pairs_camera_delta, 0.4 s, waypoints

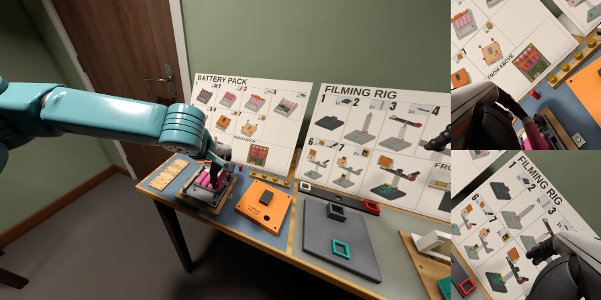R 419 24 262, 0 81 58, 20 -57 80, 96, tips 15 -12 123, 21 106 124, 4 106 125. L -12 73 438, 0 81 58, -41 53 -74, 40, tips 15 -8 125, 15 -83 125, 7 -45 63. Base. Head 12 36. Camera 363, 0 -81 -58

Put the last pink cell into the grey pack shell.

R: position x=+0 y=+0 z=+0 | L: position x=-1 y=+8 z=+7 rotation rx=+0.0 ry=+0.4 rz=+0.3 grip=-15 thumb thumb_x=+1 thumb_y=-17 thumb_z=-1 index index_x=+1 index_y=+16 index_z=-2 middle middle_x=+0 middle_y=+0 middle_z=+0 | head pan=+0.1 tilt=+0.1
